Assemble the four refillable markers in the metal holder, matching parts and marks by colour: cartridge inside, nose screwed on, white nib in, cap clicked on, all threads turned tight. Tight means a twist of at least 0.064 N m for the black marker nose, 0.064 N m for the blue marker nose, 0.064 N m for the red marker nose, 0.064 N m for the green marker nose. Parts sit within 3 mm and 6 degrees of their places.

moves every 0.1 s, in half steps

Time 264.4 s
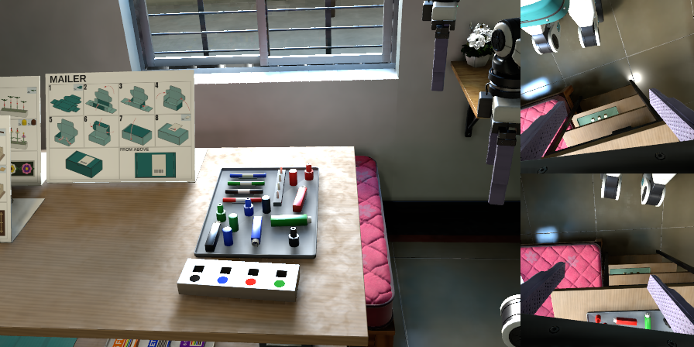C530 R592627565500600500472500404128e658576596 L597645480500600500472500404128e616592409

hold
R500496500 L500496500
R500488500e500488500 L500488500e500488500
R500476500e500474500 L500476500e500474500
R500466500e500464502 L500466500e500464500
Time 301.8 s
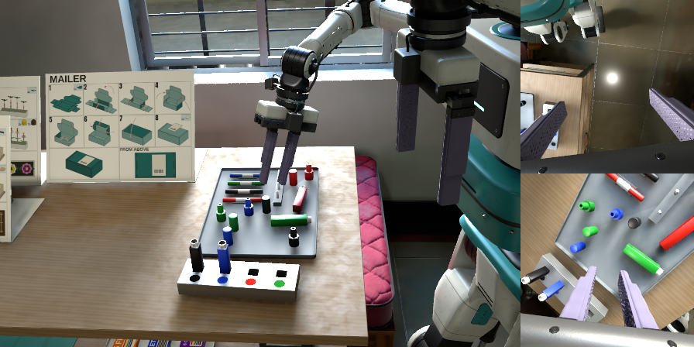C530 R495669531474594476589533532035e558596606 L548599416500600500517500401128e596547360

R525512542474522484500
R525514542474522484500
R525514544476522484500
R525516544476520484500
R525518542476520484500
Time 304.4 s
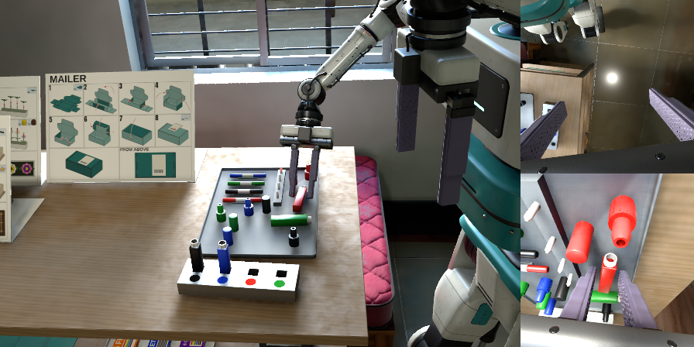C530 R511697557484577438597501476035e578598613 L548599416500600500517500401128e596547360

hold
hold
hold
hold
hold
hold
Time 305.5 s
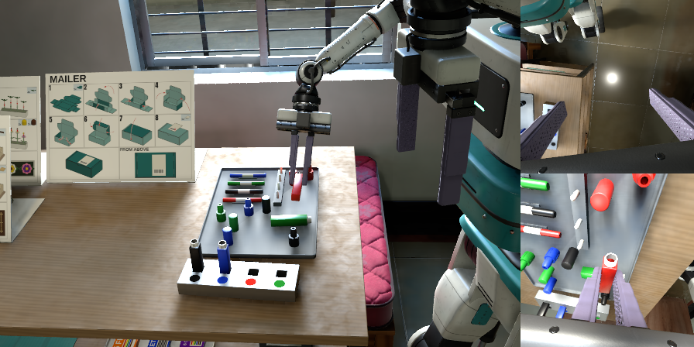C530 R509684551484583446599511487019e583596614 L548599416500600500517500401128e596547360

R481468454526478516500
R483476456526478516500
R483480456524478516500
R483482454524478516500
R483484454524478516500
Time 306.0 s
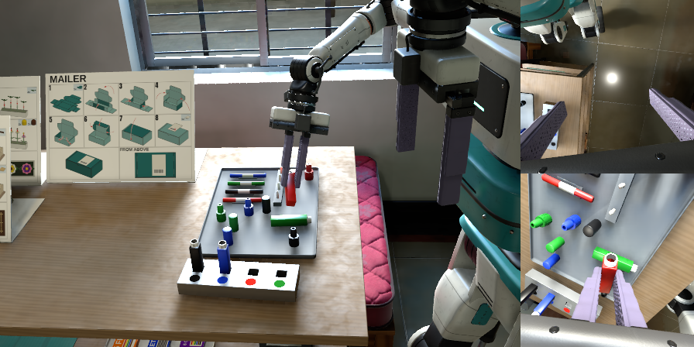C530 R504678538480591463596526513019e573597612 L548599416500600500517500401128e596547360

R483486456524478516500e442500483
R483488456526478516500e436496479
R483488456526478516500e434496473
R483490456524478516500e435500467
R483492456524478516500e431494461
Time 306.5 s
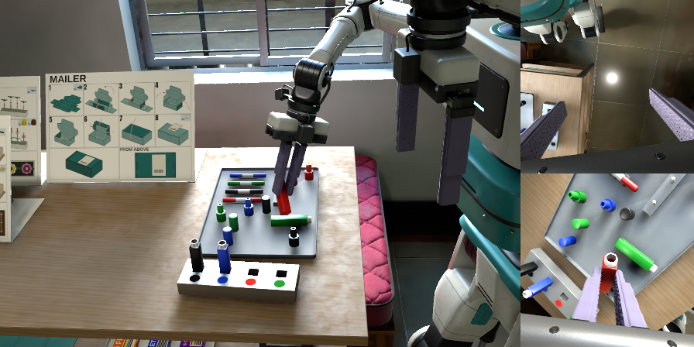C530 R499675526471594481585534540019e556597605 L548599416500600500517500401128e596547360

R485494456526478516500e429496453
R485492456526478516500
R485494454524478516500
R483496456524478516500
R483496456526478516500
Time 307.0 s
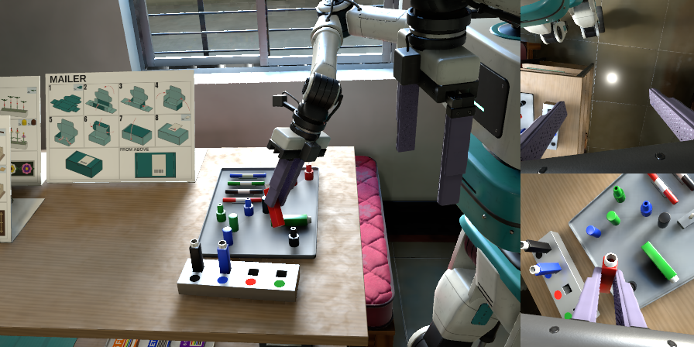C530 R495673514459591496568534564019e537596591 L548599416500600500517500401128e596547360

R483496456526478516500
R485498456524478516500
R485500456524478516500e453494425
R483500456526478518500
R483500454526478518500
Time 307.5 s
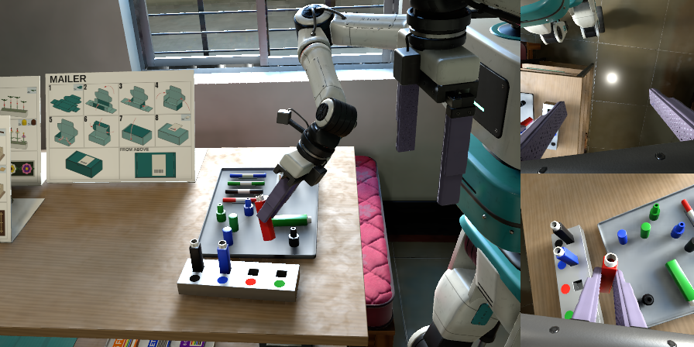C530 R490673501444582507547525584019e523596571 L548599416500600500517500401128e596547360

R483502456524478516500
R483504456524478516500
R485506456524478516500
R485510456526478516500
R485514456524478516500e487502426
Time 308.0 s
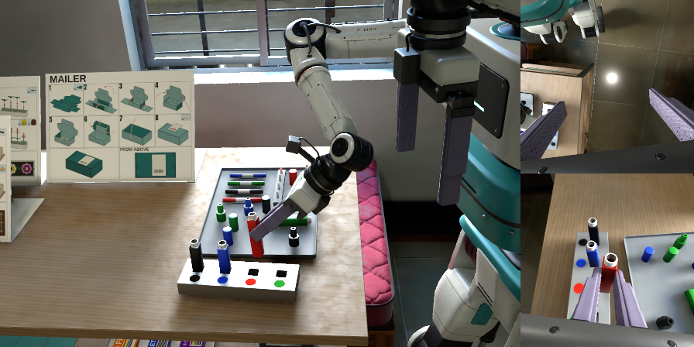C530 R486675489430570512526509596019e517597550 L548599416500600500517500401128e596547360

R487522462522480514500e493506432
R488526468518484510500e497516448
R494520482510492506500
hold
hold
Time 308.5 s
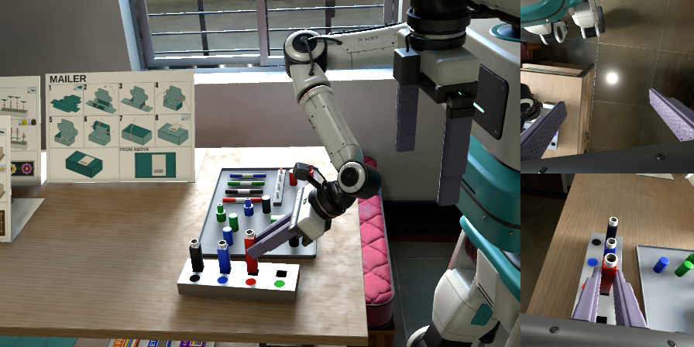C530 R484679483424564513516500599019e516600538 L548599416500600500517500401128e596548360

R500498500
hold
R500504500
R500508500
R500510500
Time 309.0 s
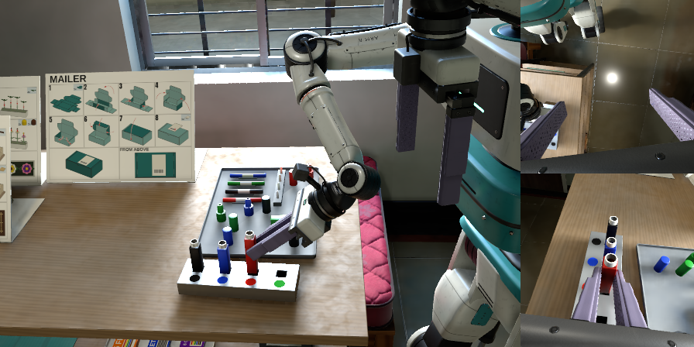C530 R484680483424564513516500599019e516601538 L548599416500600500517500401128e596548360

R500510500
R502512500
R502510500
R500512500
R498510500
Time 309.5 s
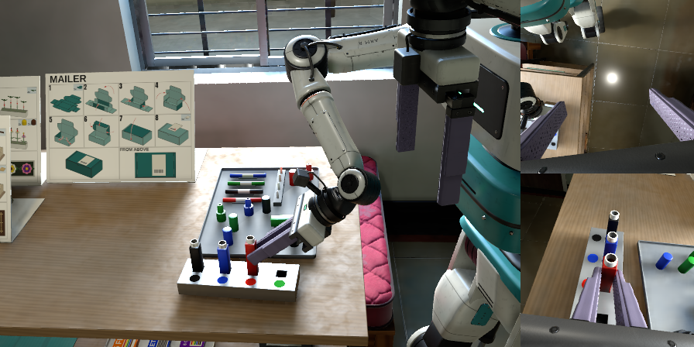C530 R484683483424564513516500599019e516603537 L548599416500600500517500401128e596548360

R500510500
R500510500
R500510500
R500510500
R500510500
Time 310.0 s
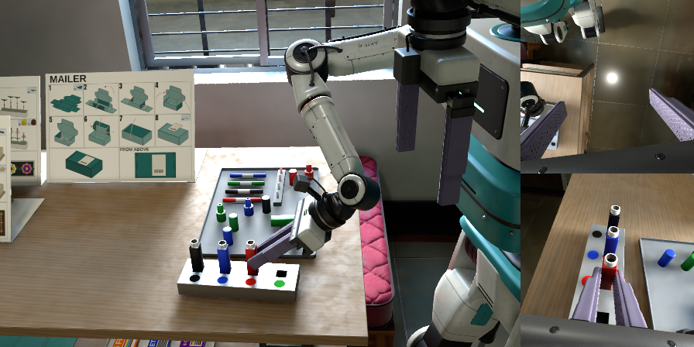C530 R484686483424564513516500599019e516604537 L548599416500600500517500401128e596548360

R500508500
R500506500
hold
hold
R500500500500498498513
hold
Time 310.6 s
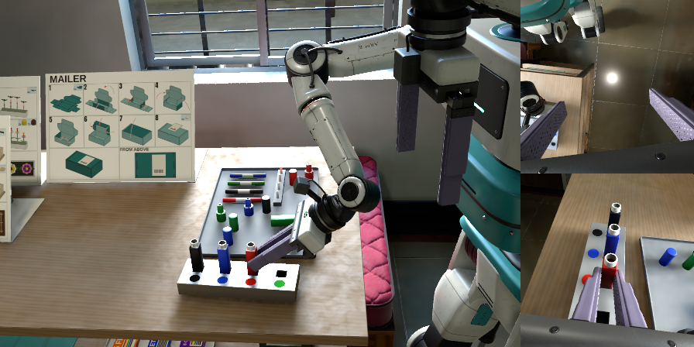C530 R484687483424564512516500599019e516605537 L548599416500600500517500401128e596548360

R500500502500500500500
R500500500
R500496500
R500468500
R500440502500498500500
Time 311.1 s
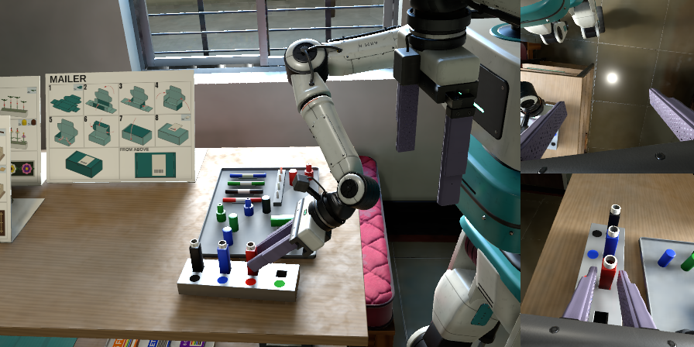C530 R484684483424564512516500599032e516603538 L548599416500600500517500401128e596548360

R502434506500488494500e499442538 Le500498500
R504446514500476490500e503436564 Le500498498
R506462518498470488500e511444582
R510476518498466488500
R510484518500464488500
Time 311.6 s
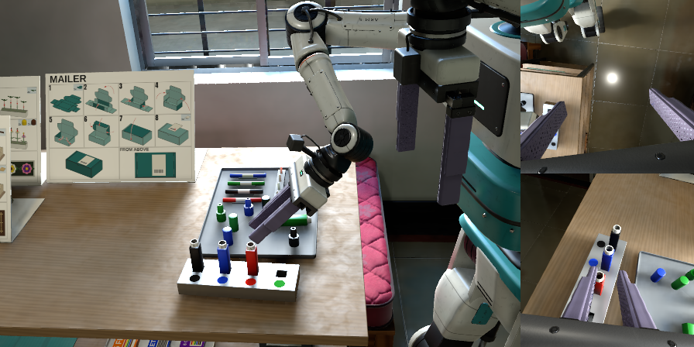C530 R485671487429570495493500600032e518589555 L548599416500600500517500401128e596547360

R508488518502466486500
R508490518504466486500
R510492518504466488500
R510494518504466488500
R508494518504466486503e539490561
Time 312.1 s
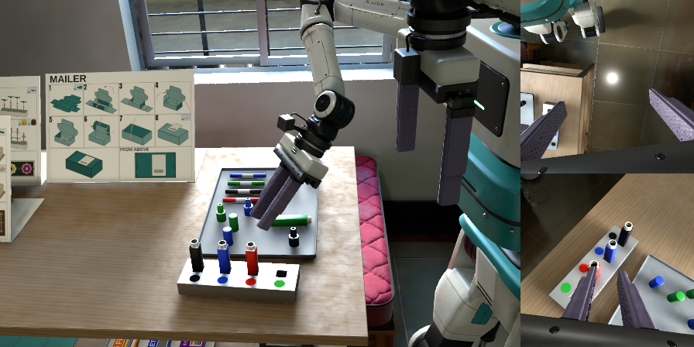C530 R488668492443578476461500592032e527581575 L548599416500600500517500401128e596547360

R508494520506464486500e541506563
R508494520506464488500e535502547
R508496518508466490500e526494530
R510498518508464490500e524500528
R508498518508464490500e520500522
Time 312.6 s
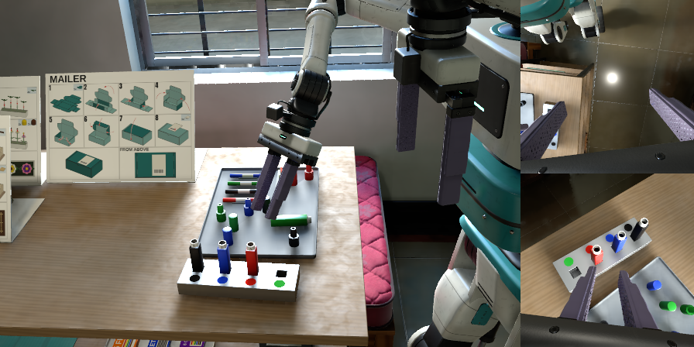C530 R490667497462586465433500574035e536581588 L548599416500600500517500401128e596547360

R508498518510464492500
R510498518512464492500
R510500518512464492500
R510500518512466492500
R510500518512466492500
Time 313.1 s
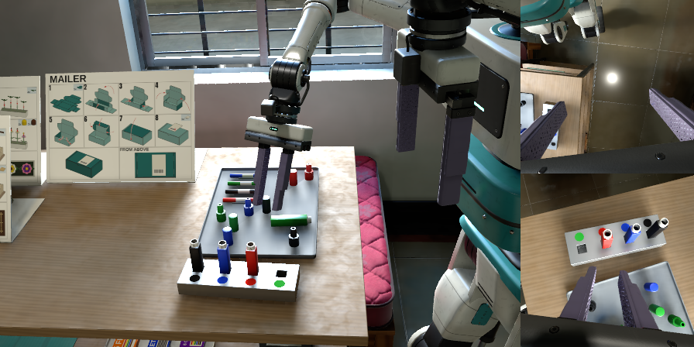C530 R493666502481592465412500548035e538580589 L548599416500600500517500401128e596547360

R510502518512464494500
R510502520512464496500
R508502520512464496500
R508502518514464496500
R510504518514466498500
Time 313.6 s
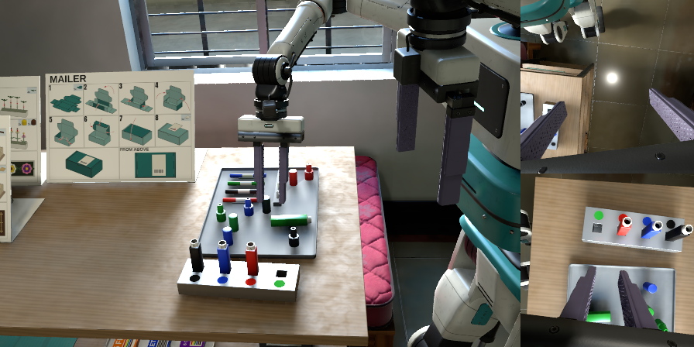C530 R495667508496596472401500515035e536580587 L548599416500600500517500401128e596547360

R510504518514466500500
R510504518514466500500e490490486
R508504518514466500500e490486484
R508504518512466500500
R508504520512464502500
